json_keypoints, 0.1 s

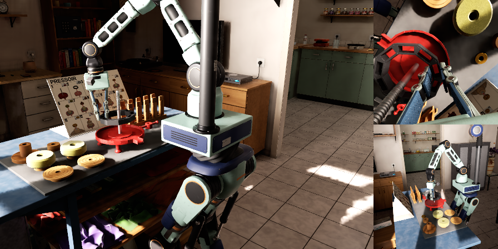R 461 160 952, -3 -5 -100, 58 81 -6, 20. Base. Camera -650 911 1363, 61 -72 -33, -76 -65 1
{"arm": {"points": [465.6, 166.4, 1072.2, 449.6, 143.8, 953.7, 473.1, 176.3, 951.2]}, "base": [0.0, 0.0, 0.000]}

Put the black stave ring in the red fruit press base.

{"arm": {"points": [465.7, 166.6, 1033.6, 453.8, 149.1, 914.8, 469.1, 170.2, 913.0]}, "base": [-0.1, 0.2, 0.000]}
